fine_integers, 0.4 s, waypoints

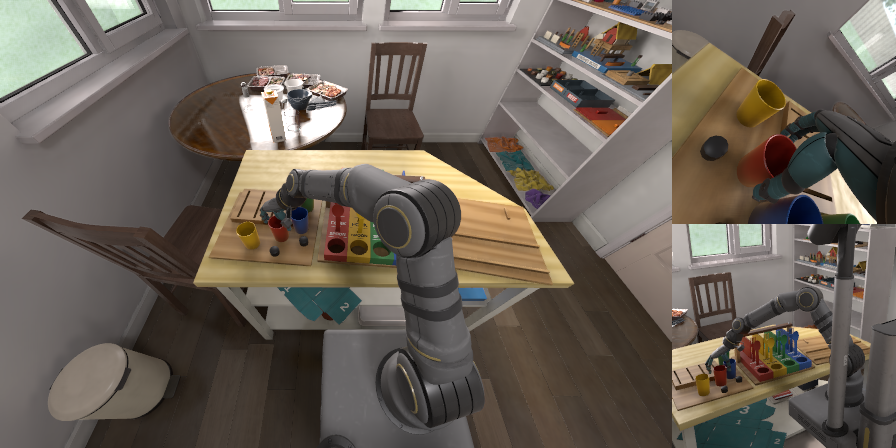R 467 338 78, 0 0 -100, 42 91 0, 68, tips 13 -1 105, 18 79 105, 4 79 105. Base. Head 0 52. Camera 15 160 644, 62 0 -78, 0 -100 0
46657,33786,7764,-6717,-30658,17,6764,1260,-112,10463,1819,7900,10533,387,7924,10544,0,0,0,20,8992

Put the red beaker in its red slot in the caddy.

46653,33790,7345,-6719,-30663,12,6259,1260,187,10463,1819,7500,10533,387,7524,10544,1,-1,0,13,8989
